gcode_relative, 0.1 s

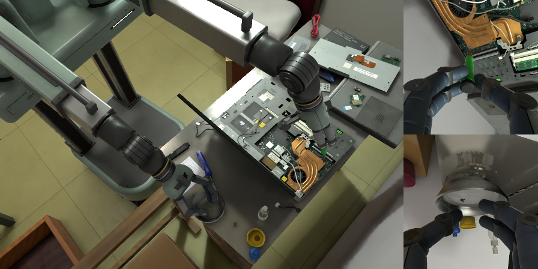R 681 -124 37, 70 10 -71, -15 99 -1, 20, tips 0 -19 146, 12 18 147, -12 18 147. L 831 171 133, 39 14 -91, -75 62 -22, 6, tips 0 11 145, 12 -11 146, -12 -13 146. Camera 864 -259 828, -36 32 -87, 78 62 -10

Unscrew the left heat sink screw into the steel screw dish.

T2 G91 G1 X0.0 Y0.0 Z0.0 A0.0 B0.1 C0.1 S0.0
